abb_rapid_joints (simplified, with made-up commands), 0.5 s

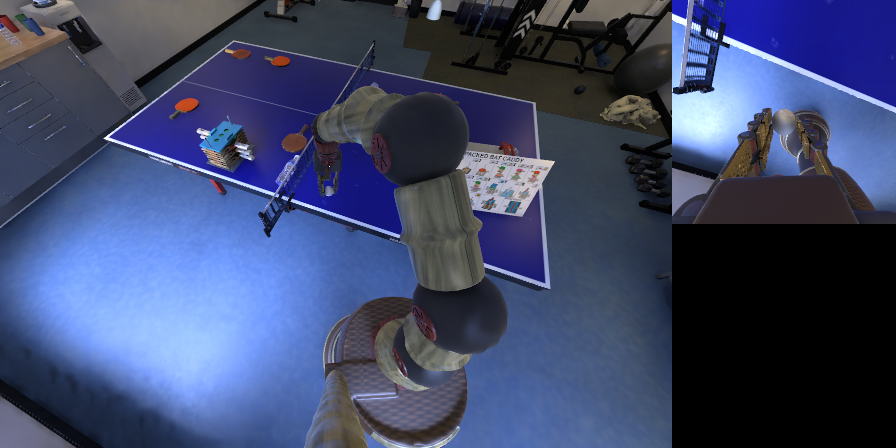R joints -18 14 29 86 0 51 19, 594 193 343, 0 0 -100, -1 -100 0, 36. Torso joints 324. Base. Head -3 60. Camera 45 194 1037, 49 -3 -87, -5 -100 0
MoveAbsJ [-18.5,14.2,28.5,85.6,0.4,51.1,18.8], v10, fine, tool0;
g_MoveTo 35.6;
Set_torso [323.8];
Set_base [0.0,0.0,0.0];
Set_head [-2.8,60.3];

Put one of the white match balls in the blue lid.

MoveAbsJ [-18.4,14.2,28.5,85.6,0.4,51.1,18.7], v40, fine, tool0;
g_MoveTo 34.6;
Set_base [6.2,20.7,-0.4];
